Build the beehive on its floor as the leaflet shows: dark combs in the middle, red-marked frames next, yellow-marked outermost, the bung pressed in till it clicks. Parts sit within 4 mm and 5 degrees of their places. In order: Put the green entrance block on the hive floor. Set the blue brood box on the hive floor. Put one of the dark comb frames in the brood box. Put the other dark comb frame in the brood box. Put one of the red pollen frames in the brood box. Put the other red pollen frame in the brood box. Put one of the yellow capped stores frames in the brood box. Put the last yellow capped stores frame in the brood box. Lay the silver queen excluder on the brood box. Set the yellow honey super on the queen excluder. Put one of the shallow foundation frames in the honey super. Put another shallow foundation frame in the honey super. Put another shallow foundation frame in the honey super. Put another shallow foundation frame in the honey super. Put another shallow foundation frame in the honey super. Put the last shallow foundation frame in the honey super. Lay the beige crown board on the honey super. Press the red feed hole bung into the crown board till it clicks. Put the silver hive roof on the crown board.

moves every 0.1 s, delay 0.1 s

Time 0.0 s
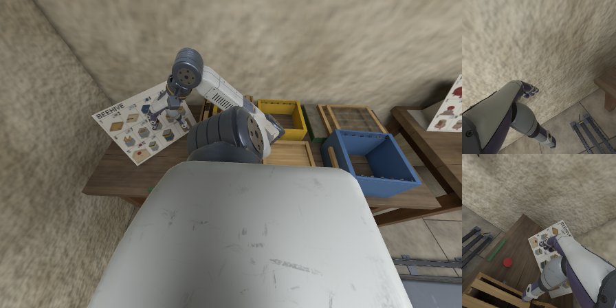C556 R446597343500600500400500506096t515488623i521606624m504606625r487607622l472604602e532602343 L357575250500600500600500494096t515512623i521394624m504394625r487393622l472396602e407564178 E413556

hold
B500500498
B499500491
B497500482
B495500473
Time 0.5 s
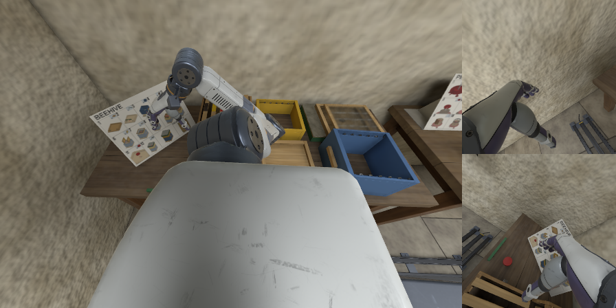C556 R447597343500600500400500506096t515488623i521606624m504606625r487607622l472604602e531602343 L357575250500600500600500494096t515512623i521394624m504394625r487393622l472396602e408564178 E413556

B493500465
B492499457
B491499450
B490499443
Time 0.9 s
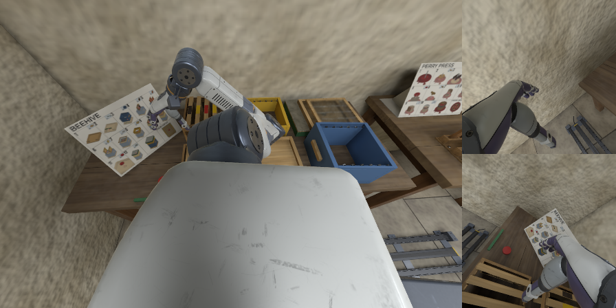C556 R446597343500600500400500506096t515488623i521606624m504606625r487607622l472604602e529602343 L357575250500600500600500494096t515512623i521394624m504394625r487393622l472396602e408564176 E413556

B488498436
B487497430
B486496427
B486495423
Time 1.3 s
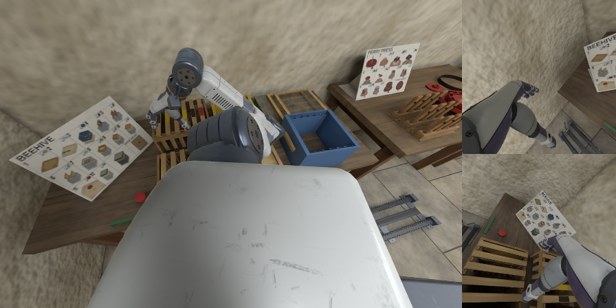C556 R447597343500600500400500506096t515488623i521606624m504606625r487607622l472604602e532602343 L357575250500600500600500494096t515512623i521394624m504394625r487393622l472396602e407564178 E413556

B485494420
B485494418
B485492418
B486491417
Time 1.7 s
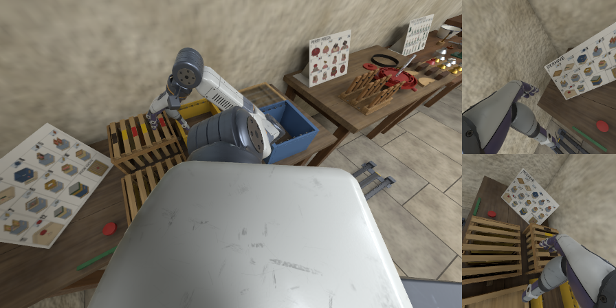C556 R447597343500600500400500506096t515488623i521606624m504606625r487607622l472604602e528602343 L357575250500600500600500494096t515512623i521394624m504394625r487393622l472396602e408563174 E413556

B487491418
B488490421
B489490425
B490490428
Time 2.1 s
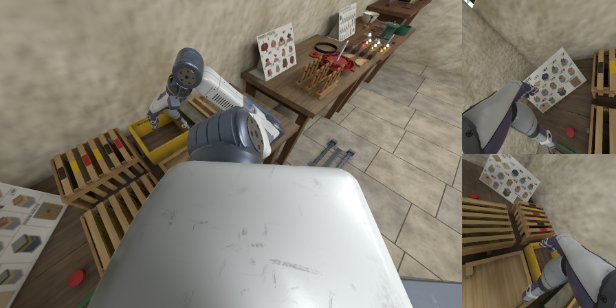C556 R446597343500600500400500506096t515488623i521606624m504606625r487607622l472604602e532602342 L357575250500600500600500494096t515512623i521394624m504394625r487393622l472396602e407563178 E413556

B492490433
B493491438
B494492445
B495492451
